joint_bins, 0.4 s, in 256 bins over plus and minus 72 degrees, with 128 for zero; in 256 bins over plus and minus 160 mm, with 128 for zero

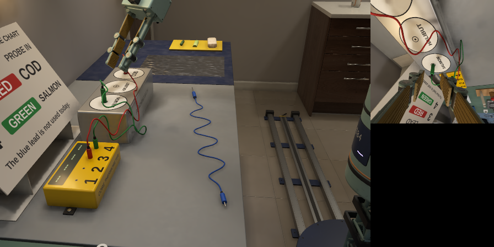R joints 14 39 102 63 45 -121, 903 -4 214, 36 55 -75, -85 53 -1, 45. Torso joints 155. Base. Camera 607 932 526, 9 -87 -48, -100 -10 -1

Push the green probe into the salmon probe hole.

131 123 128 122 133 133 105 128 128 128 128
